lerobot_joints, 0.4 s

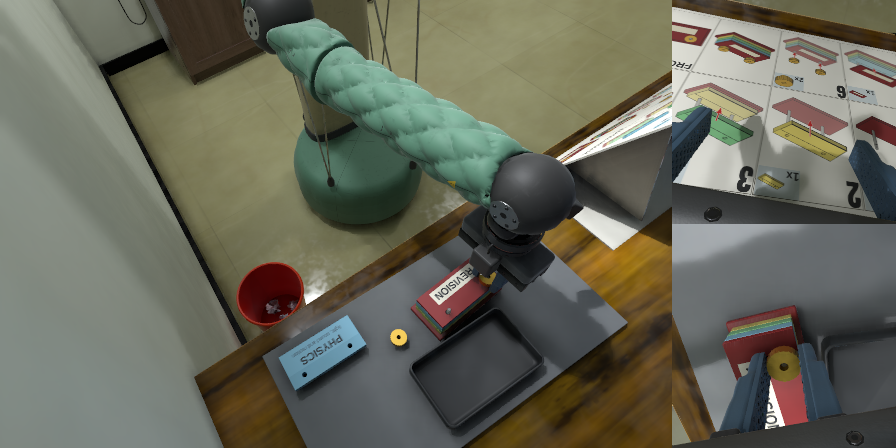R joints 30 10 -13 68 15 -95 93, 874 -261 68, 0 0 -100, 100 10 0, 24. L joints 47 35 -55 93 55 -97 45, 806 194 246, 0 0 -100, 0 100 0, 110. Torso joints 930. Base. Camera 1019 -543 654, -51 20 -84, 50 86 -10
{"right_j1.pos": 30.0, "right_j2.pos": 9.8, "right_j3.pos": -13.4, "right_j4.pos": 67.7, "right_j5.pos": 14.9, "right_j6.pos": -94.9, "right_j7.pos": 92.7, "right_grip.pos": 22, "left_j1.pos": 46.9, "left_j2.pos": 34.6, "left_j3.pos": -55.1, "left_j4.pos": 93.0, "left_j5.pos": 55.5, "left_j6.pos": -97.1, "left_j7.pos": 45.2, "left_grip.pos": 100, "t1.pos": 929.5, "forward.pos": 0.0, "left.pos": 0.0, "turn_left.pos": 0.0}

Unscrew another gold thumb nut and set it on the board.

{"right_j1.pos": 32.2, "right_j2.pos": 16.1, "right_j3.pos": -24.4, "right_j4.pos": 67.5, "right_j5.pos": 25.5, "right_j6.pos": -92.4, "right_j7.pos": 47.3, "right_grip.pos": 15, "left_j1.pos": 46.9, "left_j2.pos": 34.6, "left_j3.pos": -55.1, "left_j4.pos": 92.9, "left_j5.pos": 55.5, "left_j6.pos": -97.1, "left_j7.pos": 45.1, "left_grip.pos": 100, "t1.pos": 929.4, "forward.pos": 0.0, "left.pos": 0.0, "turn_left.pos": 0.0}
